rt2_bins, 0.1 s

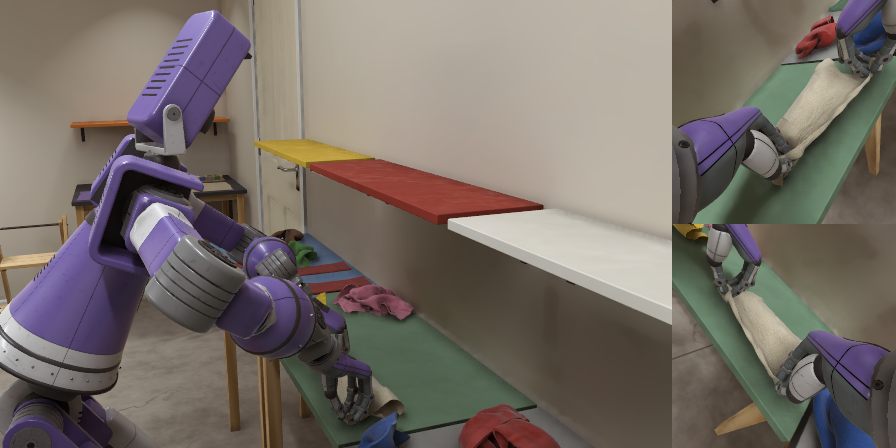R 364 -274 23, 0 0 -100, 92 38 0, 0, tips 16 41 123, 20 56 125, 5 54 125, -12 51 122. L 398 -68 26, 0 0 -100, -90 44 0, 0, tips 15 -40 123, 21 -54 125, 4 -56 124, -13 -52 122. Base. Camera 17 -1287 605, 31 93 -22, 95 -32 -2

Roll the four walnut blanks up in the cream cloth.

0 128 128 128 128 128 128 255 128 125 129 128 130 129 128 130 129 128 130 128 128 128 128 128 128 128 255 128 131 129 128 125 129 128 127 128 128 126 128 128 128 128
